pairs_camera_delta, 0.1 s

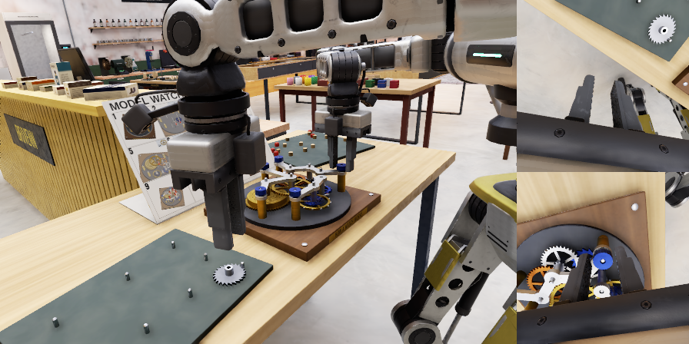R 187 -18 759, 7 93 36, 72 20 -66, 30. L -32 67 383, 7 93 36, 39 -36 85, 22. Base. Camera 363, -7 -93 -36

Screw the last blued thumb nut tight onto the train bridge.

R: position x=+0 y=+0 z=+0 rotation rx=-2.0 ry=-26.1 rz=-10.0 grip=+1 | L: rotation rx=+0.0 ry=+0.0 rz=-0.1 | base forward=+0 left=+0 turn_left=+0.0
